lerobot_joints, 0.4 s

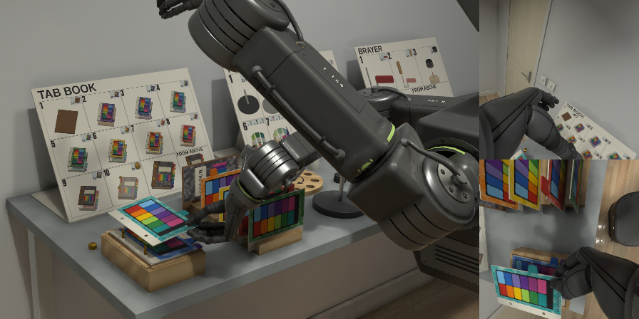R joints 83 9 -98 96 -134 67 55, 547 116 97, 77 57 -29, -10 -33 -94, 0, tips 14 36 103, 18 44 105, 7 43 104, -10 38 101, -23 41 92. L joints 134 25 -105 89 -111 69 -38, 628 48 490, 66 -54 -53, -63 -77 0, 81, tips 13 10 103, 18 -89 104, 3 -90 105, -11 -90 102, -24 -88 86. Torso joints 707. Base. Camera -226 922 643, 60 -72 -35, -76 -65 4
{"right_j1.pos": 82.7, "right_j2.pos": 8.9, "right_j3.pos": -98.1, "right_j4.pos": 96.3, "right_j5.pos": -134.5, "right_j6.pos": 67.5, "right_j7.pos": 54.6, "right_grip.pos": 0, "right_thumb_x.pos": 13.9, "right_thumb_y.pos": 35.8, "right_thumb_z.pos": 102.9, "right_index_x.pos": 18.4, "right_index_y.pos": 43.7, "right_index_z.pos": 105.4, "right_middle_x.pos": 7.1, "right_middle_y.pos": 43.4, "right_middle_z.pos": 104.3, "right_ring_x.pos": -10.4, "right_ring_y.pos": 38.3, "right_ring_z.pos": 101.3, "right_little_x.pos": -22.7, "right_little_y.pos": 40.7, "right_little_z.pos": 91.6, "left_j1.pos": 134.1, "left_j2.pos": 24.7, "left_j3.pos": -104.7, "left_j4.pos": 89.1, "left_j5.pos": -110.9, "left_j6.pos": 69.2, "left_j7.pos": -38.4, "left_grip.pos": 100, "left_thumb_x.pos": 12.7, "left_thumb_y.pos": 10.3, "left_thumb_z.pos": 103.3, "left_index_x.pos": 17.7, "left_index_y.pos": -89.0, "left_index_z.pos": 104.3, "left_middle_x.pos": 3.3, "left_middle_y.pos": -89.5, "left_middle_z.pos": 105.3, "left_ring_x.pos": -10.5, "left_ring_y.pos": -90.1, "left_ring_z.pos": 102.1, "left_little_x.pos": -23.6, "left_little_y.pos": -87.9, "left_little_z.pos": 85.7, "t1.pos": 707.4, "forward.pos": 0.0, "left.pos": 0.0, "turn_left.pos": 0.0}

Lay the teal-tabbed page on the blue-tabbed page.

{"right_j1.pos": 83.2, "right_j2.pos": 6.0, "right_j3.pos": -99.1, "right_j4.pos": 93.5, "right_j5.pos": -131.9, "right_j6.pos": 70.3, "right_j7.pos": 55.9, "right_grip.pos": 0, "right_thumb_x.pos": 16.6, "right_thumb_y.pos": 63.1, "right_thumb_z.pos": 86.8, "right_index_x.pos": 15.0, "right_index_y.pos": 21.1, "right_index_z.pos": 92.5, "right_middle_x.pos": 4.1, "right_middle_y.pos": 33.2, "right_middle_z.pos": 98.0, "right_ring_x.pos": -10.1, "right_ring_y.pos": 37.3, "right_ring_z.pos": 100.8, "right_little_x.pos": -23.5, "right_little_y.pos": 41.3, "right_little_z.pos": 91.5, "left_j1.pos": 134.1, "left_j2.pos": 24.8, "left_j3.pos": -104.7, "left_j4.pos": 89.2, "left_j5.pos": -111.0, "left_j6.pos": 69.2, "left_j7.pos": -38.3, "left_grip.pos": 100, "left_thumb_x.pos": 12.7, "left_thumb_y.pos": 10.3, "left_thumb_z.pos": 103.3, "left_index_x.pos": 17.7, "left_index_y.pos": -89.0, "left_index_z.pos": 104.3, "left_middle_x.pos": 3.3, "left_middle_y.pos": -89.5, "left_middle_z.pos": 105.3, "left_ring_x.pos": -10.5, "left_ring_y.pos": -90.1, "left_ring_z.pos": 102.1, "left_little_x.pos": -23.6, "left_little_y.pos": -87.9, "left_little_z.pos": 85.7, "t1.pos": 708.3, "forward.pos": 0.0, "left.pos": -0.1, "turn_left.pos": 0.0}
